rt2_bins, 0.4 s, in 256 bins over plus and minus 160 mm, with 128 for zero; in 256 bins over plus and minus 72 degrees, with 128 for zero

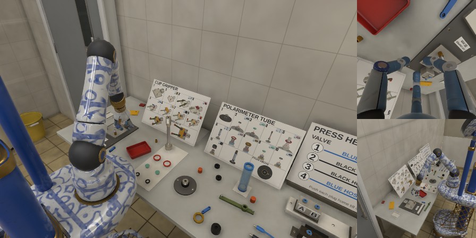R 435 293 898, 21 14 -97, -14 98 11, 34, tips 0 -25 147, 21 12 147, -22 13 146. Base. Camera -164 -531 1631, 66 49 -57, 61 -79 2

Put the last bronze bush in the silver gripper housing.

0 163 51 119 135 129 78 195 128 128 128 128 128 128 128 128 128 128 128 128
